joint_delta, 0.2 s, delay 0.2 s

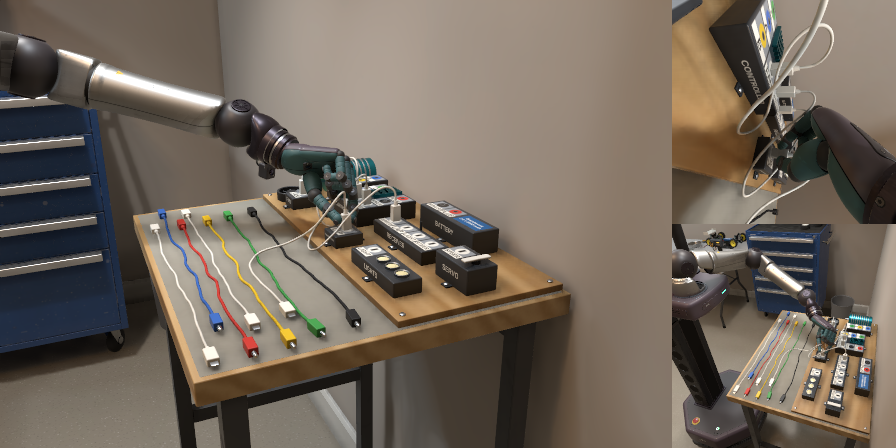R joints -64 102 -75 86 36 25 22, 629 2 868, 0 -75 -66, 97 -17 19, 0, tips 9 37 124, 16 59 126, 7 45 63, -10 43 56, -22 42 51. Torso joints 752. Base. Camera 265 -842 1190, 36 87 -34, 92 -39 -2

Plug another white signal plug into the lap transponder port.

R494511506511506477511499t508523491i505475489m500500500r500500500l501499500 B500500500
